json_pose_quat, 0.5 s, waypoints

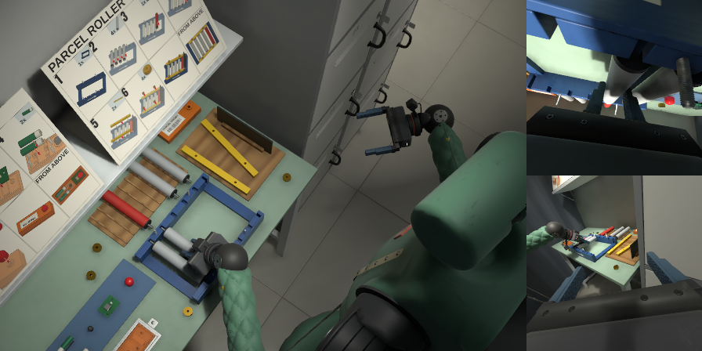R 422 -386 197, 64 75 -19, 76 -65 -2, 110. L 589 162 48, 67 7 -74, -10 99 0, 31. Base. Camera 129 505 1742, 25 -35 -90, -75 -66 5
{"right": {"position": [0.422, -0.386, 0.197], "rotation": [0.271, -0.703, -0.316, -0.576], "gripper": 0.110}, "left": {"position": [0.589, 0.162, 0.048], "rotation": [0.363, -0.048, 0.930, 0.020], "gripper": 0.031}, "base": [0.000, 0.000, 0.000]}

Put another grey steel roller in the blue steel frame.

{"left": {"position": [0.589, 0.162, 0.056], "rotation": [0.360, -0.052, 0.931, 0.021], "gripper": 0.046}}
